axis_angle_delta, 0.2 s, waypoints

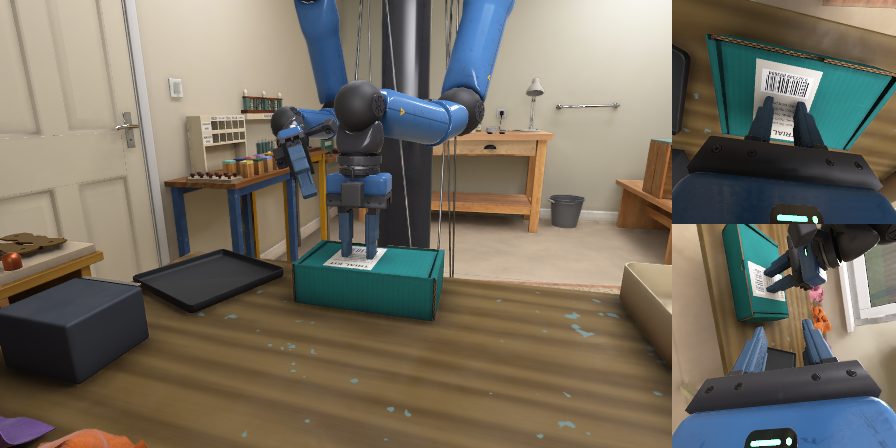R 388 -136 169, 76 46 -46, 53 -3 85, 50. L 502 -6 76, 2 0 -100, 5 100 0, 30. Base. Camera 1119 134 288, -93 -27 -26, -27 96 -2

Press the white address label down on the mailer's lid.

right position: 0.2 -0.1 -0.1; rotation: 0.18 0.94 -0.27 0.1
left position: -0.4 0.0 0.3; rotation: -0.14 0.97 -0.22 0.2
base: 0.0 0.0 0.0
